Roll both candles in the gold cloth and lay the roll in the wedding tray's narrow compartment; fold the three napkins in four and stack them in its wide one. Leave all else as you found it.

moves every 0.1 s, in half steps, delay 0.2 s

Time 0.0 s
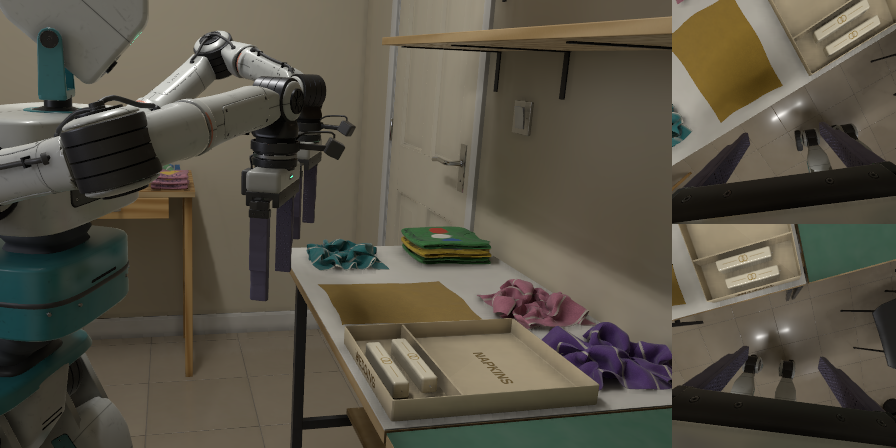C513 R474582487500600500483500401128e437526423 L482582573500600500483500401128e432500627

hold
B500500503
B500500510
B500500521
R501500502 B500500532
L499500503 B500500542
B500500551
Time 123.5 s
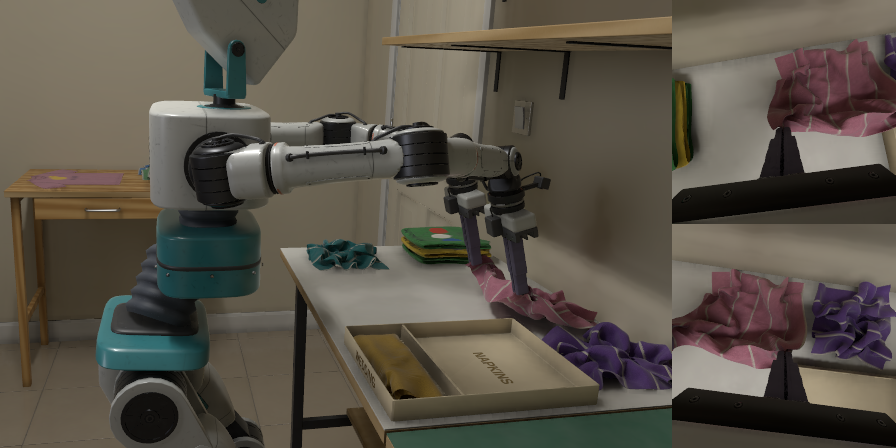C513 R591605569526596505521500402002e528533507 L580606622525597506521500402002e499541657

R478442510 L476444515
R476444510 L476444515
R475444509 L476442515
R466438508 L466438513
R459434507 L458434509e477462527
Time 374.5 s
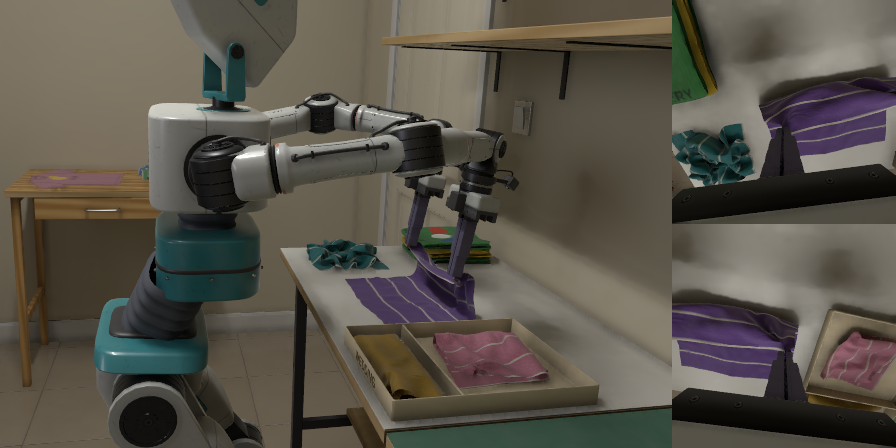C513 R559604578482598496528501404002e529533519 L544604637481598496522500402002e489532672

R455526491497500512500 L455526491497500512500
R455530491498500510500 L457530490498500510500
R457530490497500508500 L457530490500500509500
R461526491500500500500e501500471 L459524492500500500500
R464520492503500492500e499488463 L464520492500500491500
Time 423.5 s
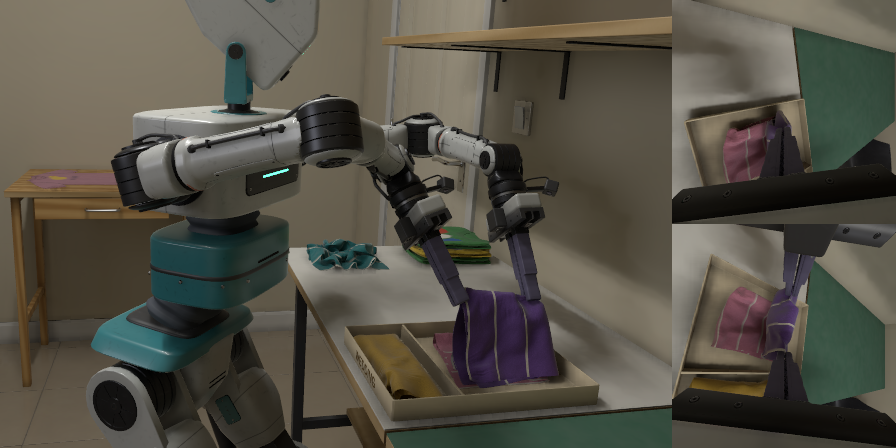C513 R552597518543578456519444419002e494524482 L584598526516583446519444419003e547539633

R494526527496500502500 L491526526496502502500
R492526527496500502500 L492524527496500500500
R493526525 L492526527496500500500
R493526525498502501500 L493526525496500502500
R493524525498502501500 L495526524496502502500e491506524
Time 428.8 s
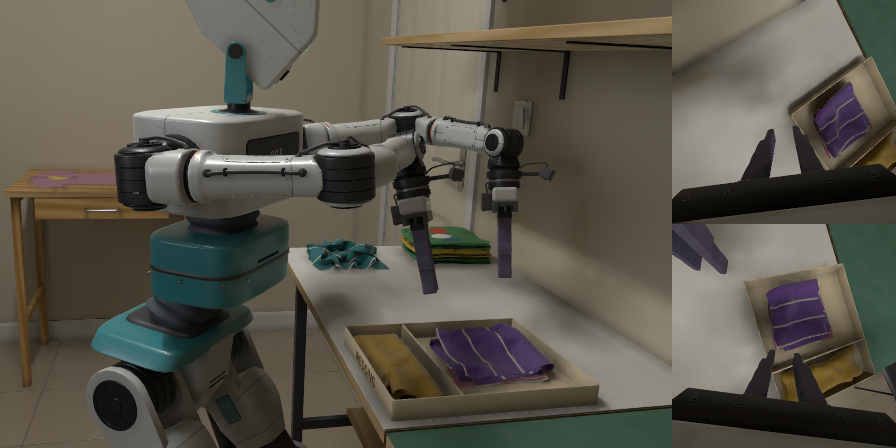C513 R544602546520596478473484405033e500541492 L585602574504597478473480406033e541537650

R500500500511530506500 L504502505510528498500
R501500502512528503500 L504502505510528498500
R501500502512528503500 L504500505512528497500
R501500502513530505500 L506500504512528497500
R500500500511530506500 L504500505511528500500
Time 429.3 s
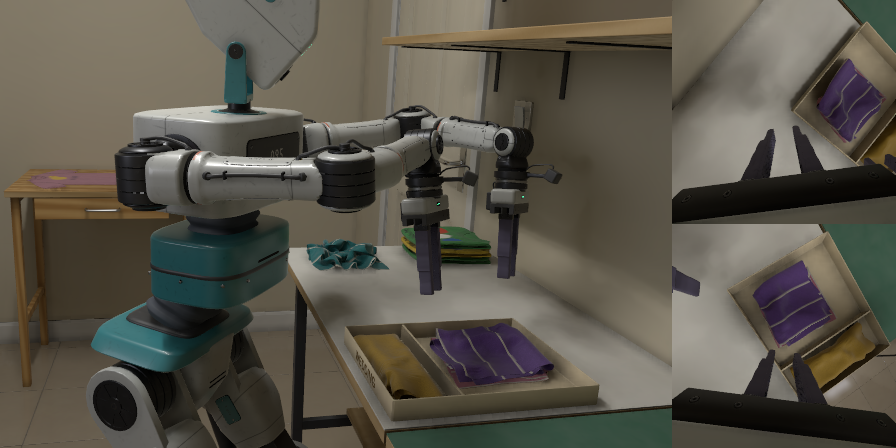C513 R544602546510598486449493415033e500542491 L586602575500599487447489416033e543536645

R502500499511530506500 L504500505511528500500
R503500501513528505500 L504500505510528498500
R503500501513528505500 L506500504510528498500e502488484
R501500502511528506500 L506500504508526499500
R501500502508518503500 L505498502506516498500
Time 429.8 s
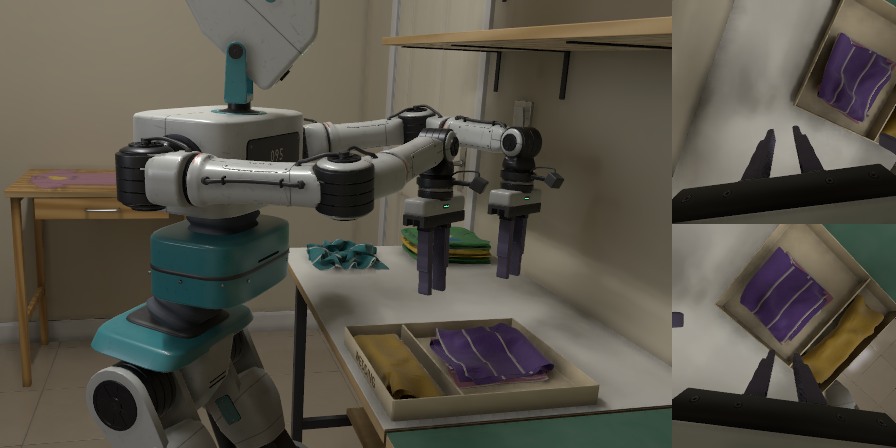C513 R544602546503600495429498430033e499544489 L588602576499600496428497430033e545536641

hold
hold
hold
R500500500
B500500502
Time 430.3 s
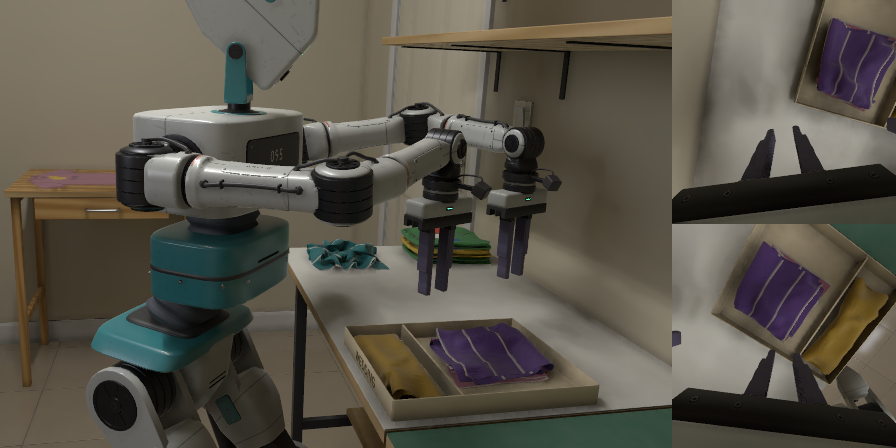C513 R544602547500600500420500440033e499546487 L589602577500600500420500440033e545534638

B499500508
B499500516
B499500525
L499500503 B498500534
R501500502 B497500542
B497500549
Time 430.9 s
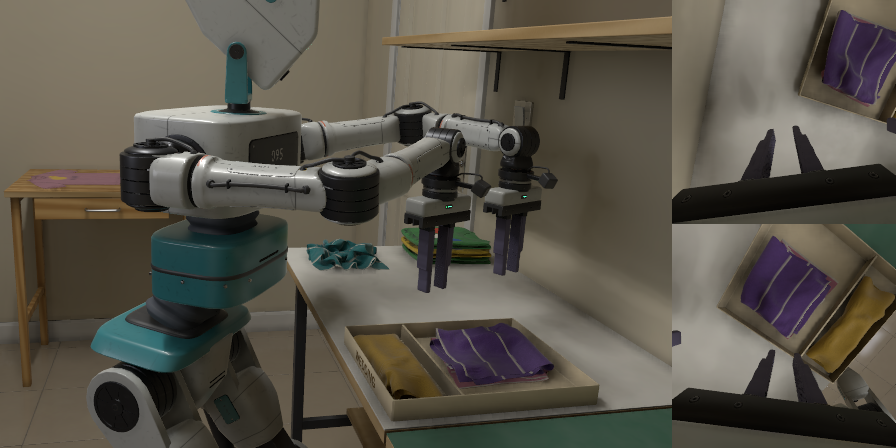C513 R545602552500600500423500436033e502546490 L588602584500600500423500436033e541534643

L501500502 B497500556
R500500500 B496500562
B496499567
L498500501 B496499572
R500500500 B495500576
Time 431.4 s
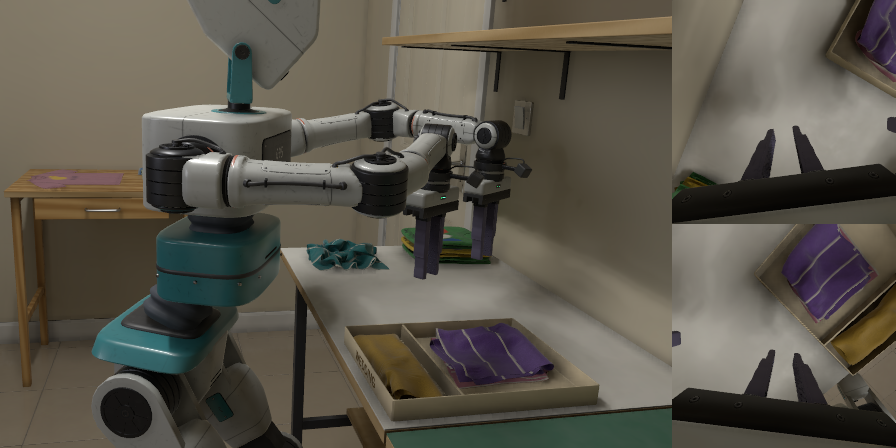C513 R545602574500600500437500423033e514546506 L580602614500600500437500422033e523534663

B495500579
R499500503 B495500581
R500500500500498500500 B495500581
R500500500 B495500581
B495499581
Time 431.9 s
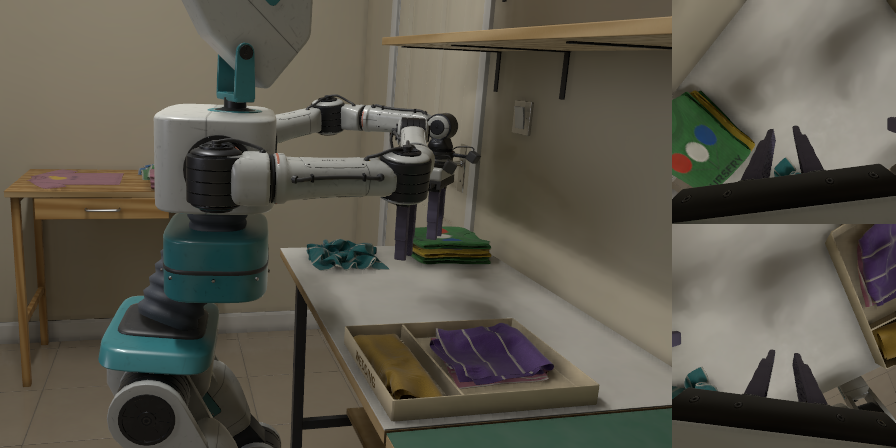C513 R535602606500600500462500408033e526546532 L558602654501600500462500408033e489534685

B495499579
B495499576
B496500572
B496500568
B496500562
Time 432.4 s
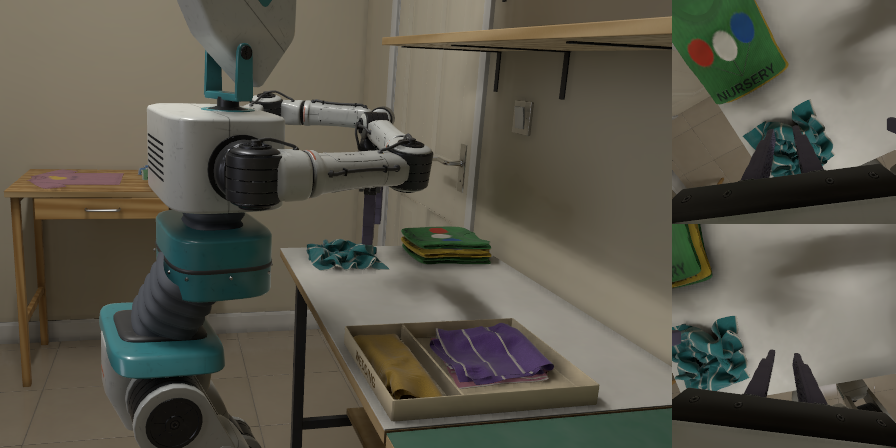C513 R517602634500600500492500400033e530546561 L524602687501600500491500400033e449534696

B497500556
B497500549
R502500499 L502500499 B498500542
B498500535
B498500526
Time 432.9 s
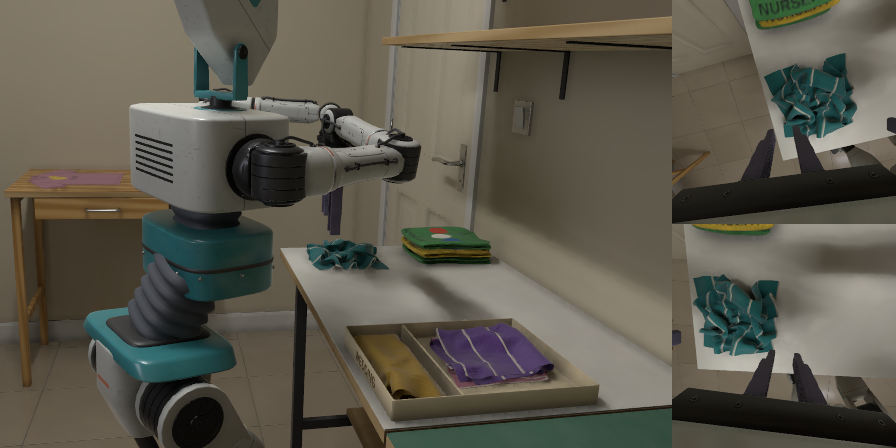C513 R496602653500600500516500401033e527546586 L490602705500600500516500401033e413534696

R502500499500502500500 B499500517
L504500498 B500500509
hold
hold
hold
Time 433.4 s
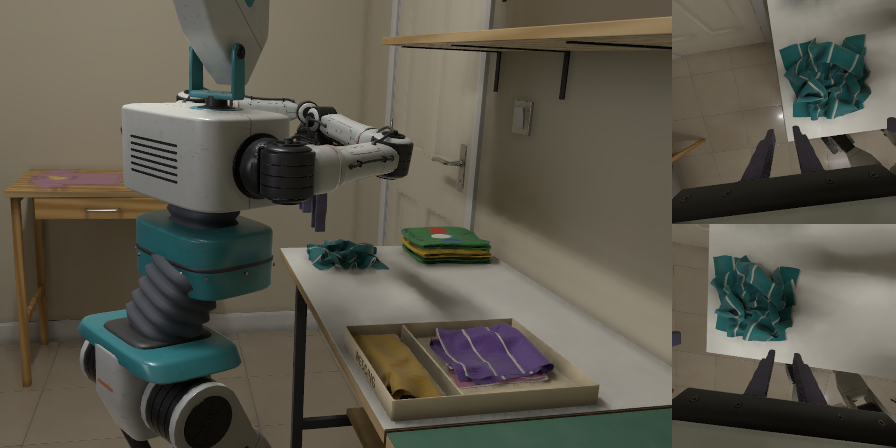C513 R490602657500600500523500403033e525546592 L480602709500600500523500403033e406534694

hold
R500522504500494500500
R498542510500486500500
R497550512500482500500
R497548512500482500500
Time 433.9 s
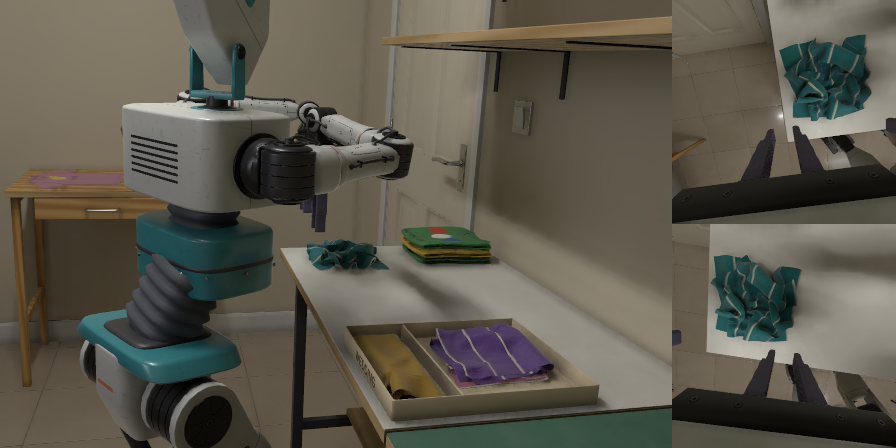C513 R490605657500600500526500403033e525548592 L480602709500600500523500403033e406534694

R497550512501484502500
R498546510501486502500
R498528505500490500500
R499508503
hold
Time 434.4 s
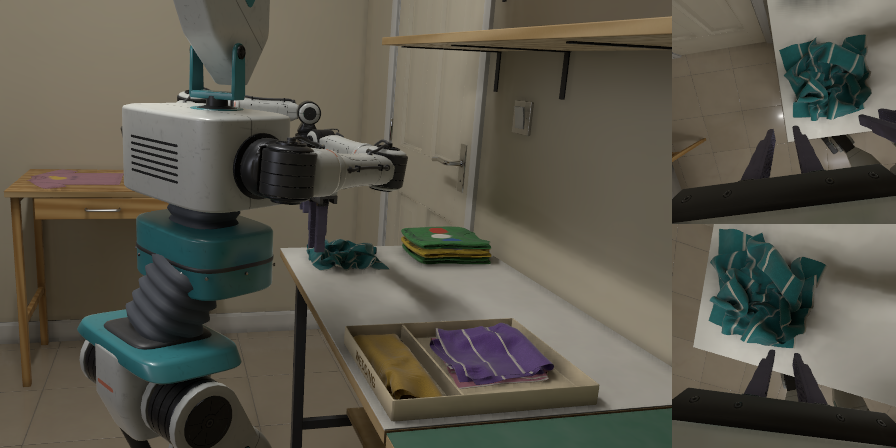C513 R489617660499600499539500408033e523553593 L480602709500600500523500403033e406534694

hold
R500512500
R503524501
R503530501
R503528501501502502500
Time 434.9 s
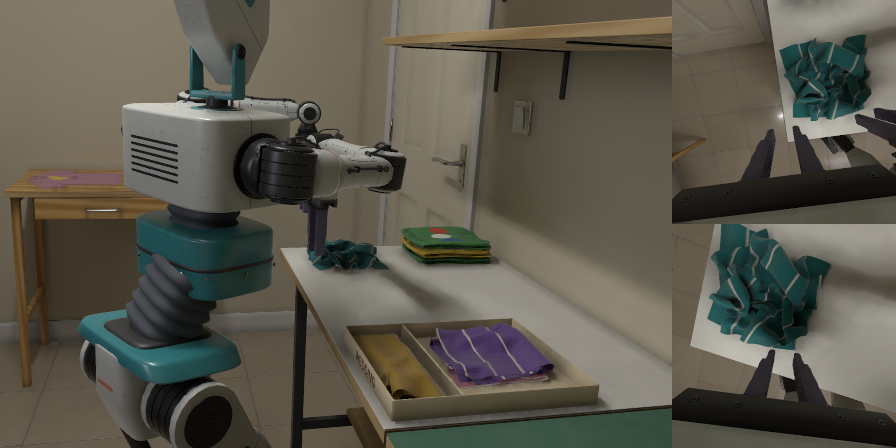C513 R489619661499600499541500409033e522554593 L480602709500600500523500403033e406534694

R500528500
R503526501
R503514501
R500504500
hold
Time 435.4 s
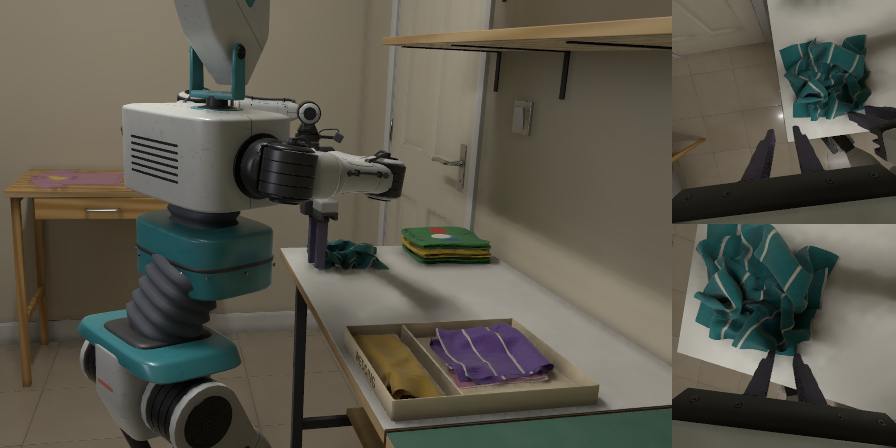C513 R489627661498600500540500408033e522558593 L480602709500600500523500403033e406534694

hold
hold
R500504500
R500508500
R500508500
R500510500
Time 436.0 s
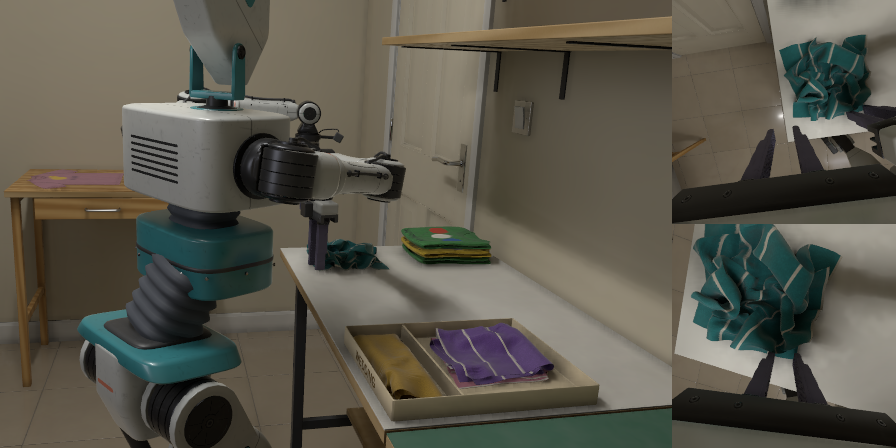C513 R489628661498600500540500408033e522558593 L480602709500600500523500403033e406534694

hold
R500508500
hold
R500508500500500500496
R500506500
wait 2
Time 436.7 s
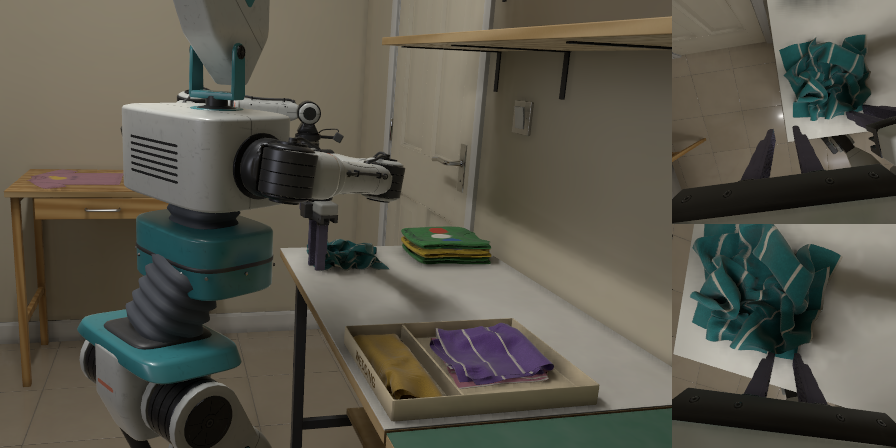C513 R489628661499600500540500408033e522558593 L480602709500600500523500403033e406534694

R500508500501500502496
hold
R500506500500500500495
hold
R500506500498500501496
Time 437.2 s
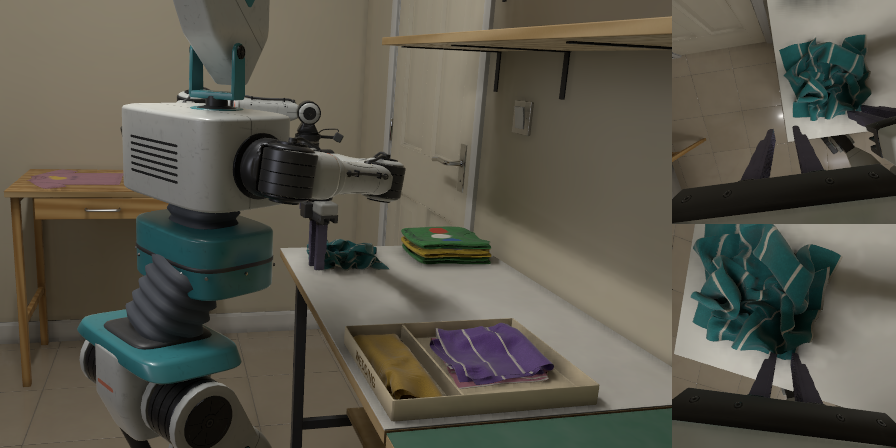C513 R489628661499600500540501408026e522558593 L480602709500600500523500403033e406534694

hold
R499508498501500502495
hold
R499508498500500500497
R499506498
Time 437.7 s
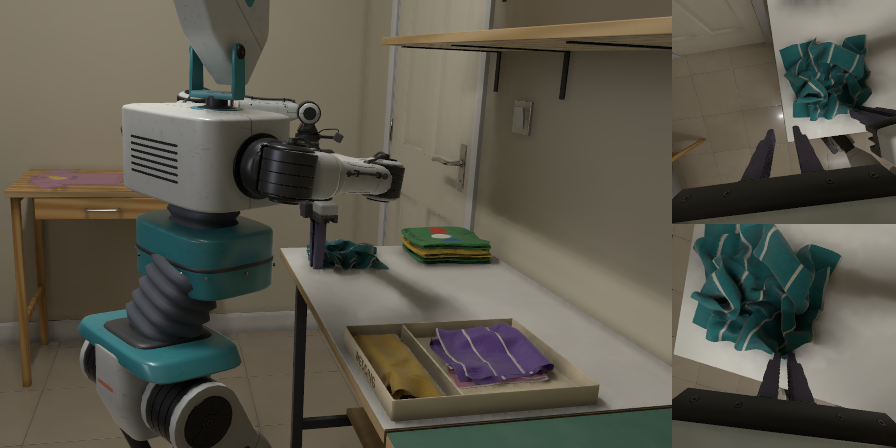C513 R489628661499600500540501408013e522558593 L480602709500600500523500403033e406534694

R500506500498500501497
hold
R500506500500500500506
hold
R500508500
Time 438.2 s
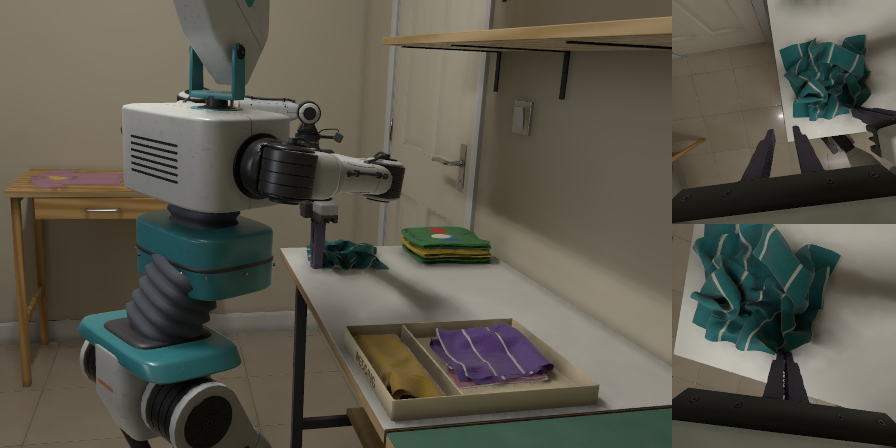C513 R489628661499600500540500408003e522558593 L480602709500600500523500403033e406534694

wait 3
R501508497498500501497
hold
hold
R499508498498500501505
R499508498501500502510
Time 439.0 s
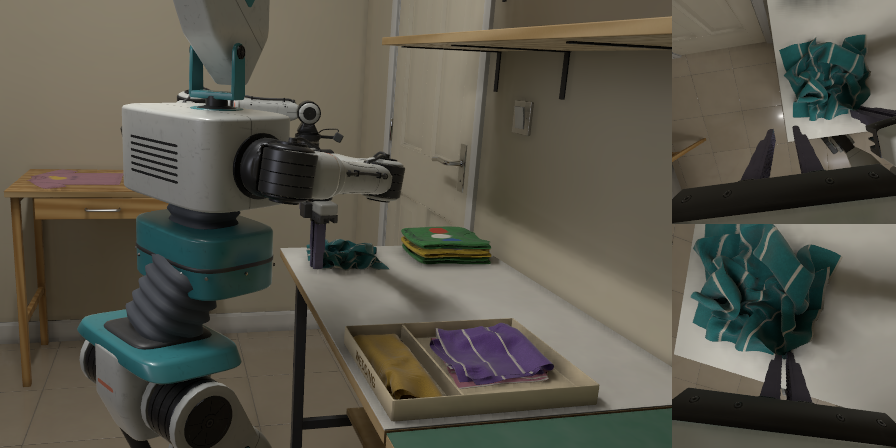C513 R489628661499600500540500408008e522558593 L480602709500600500523500403033e406534694

R499508498501500502505
R499508498498500501495
hold
hold
hold
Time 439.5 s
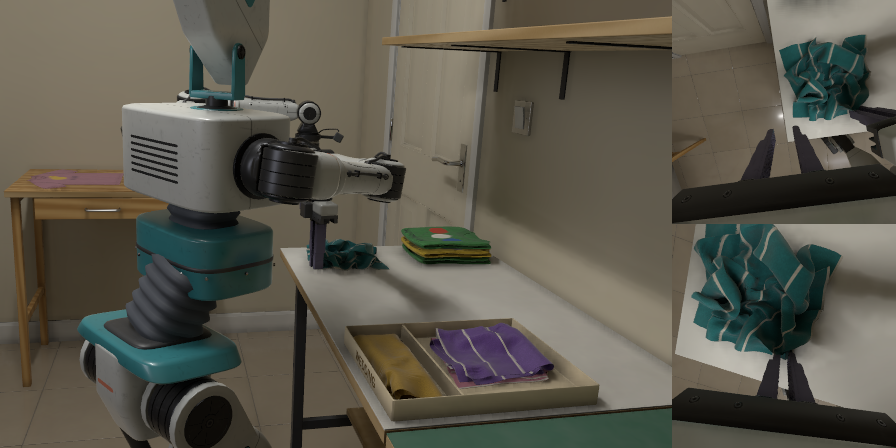C513 R489628661499600500540501408013e522558593 L480602709500600500523500403033e406534694

hold
R501506497
hold
R500508500
hold
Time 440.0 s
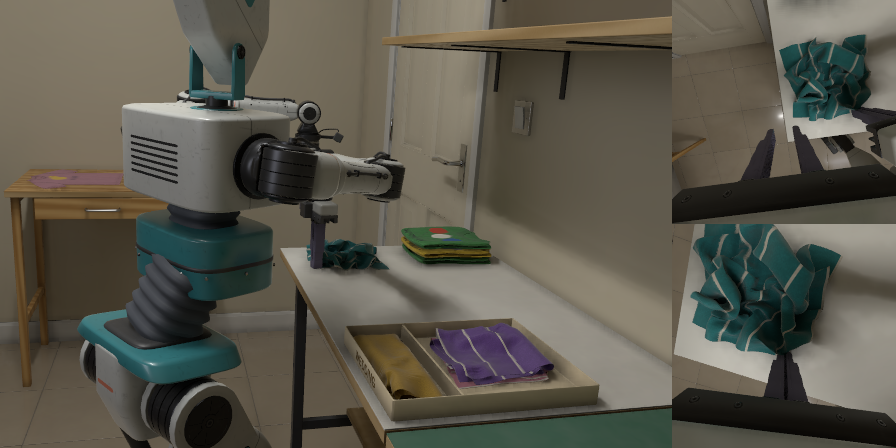C513 R489628661499600500540500408002e522558593 L480602709500600500523500403033e406534694

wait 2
R501500493 L502508495
R503490488500502500500 L505516487500502500500
R504482485500504500500 L506518484498504501500
R504480485499504498500 L504516485
R505488476499504498500 L505520482
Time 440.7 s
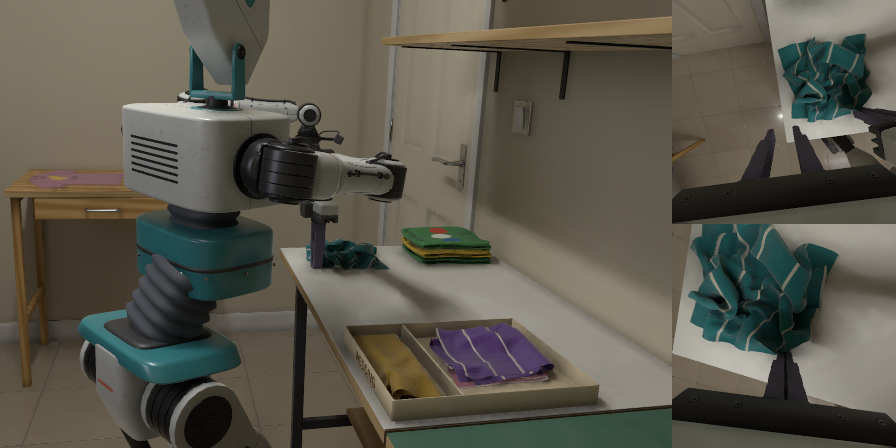C513 R490627660499600500539500408002e523558592 L481604708500600500522500402033e406535694

R506494465500506500500 L506522480
R508498459500508500500 L506522478
R507498462498508501500 L506520480
R507498462498508501500 L506522480
R507498460500506500500 L506522480
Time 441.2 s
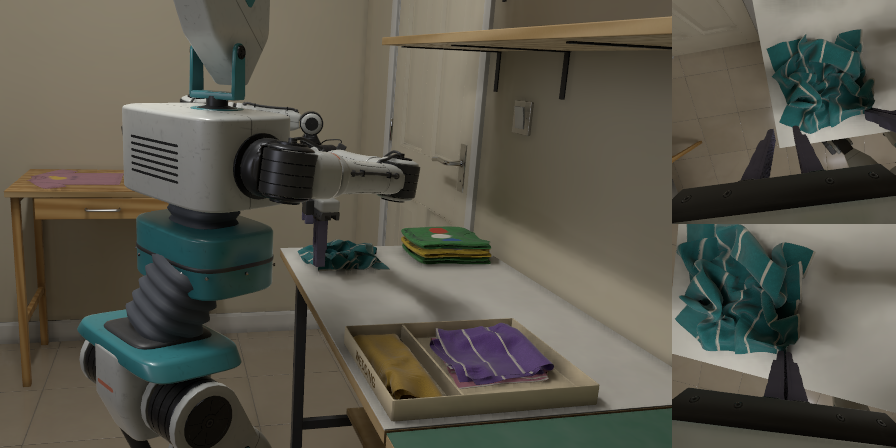C513 R491624652500600501534501406002e530557587 L482609703500600500521500402033e408537695

R507498460500506500500 L508522477
R508498464498506501500 L506520480
R506500478498504501500 L504514489
hold
L500500500
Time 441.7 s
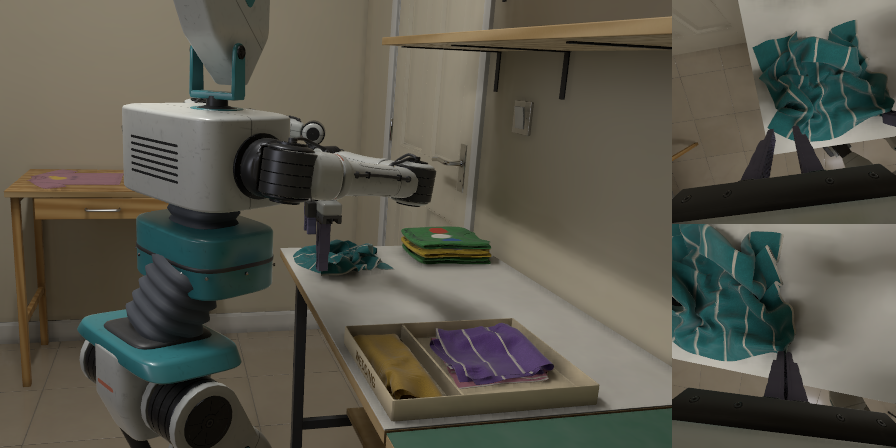C513 R493624642500600500529500404002e536557580 L484615697500600500521500402033e409539694

hold
hold
hold
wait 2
L492506501500514500500
L485512505500528500500
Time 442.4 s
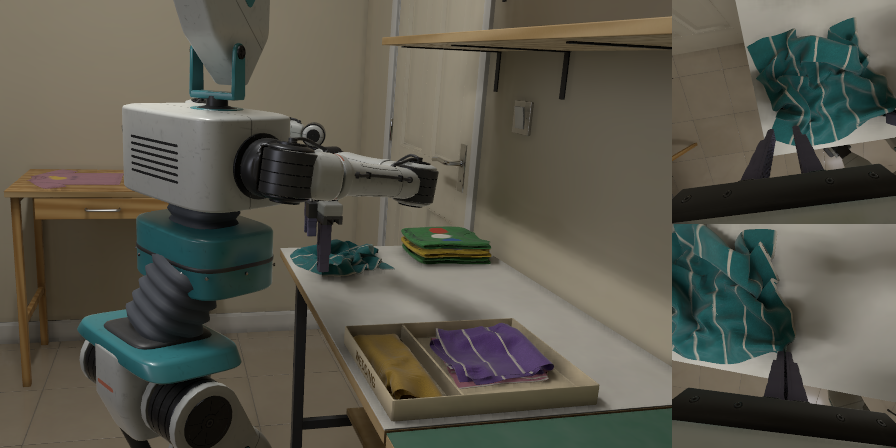C513 R494624641500600500528500404002e537557579 L484615697500600500521500402033e410540694

L483516505500532500500e484500503
L482516503500530500500
L482514503501530502500
L482514503501532502500
L483514505500532500500
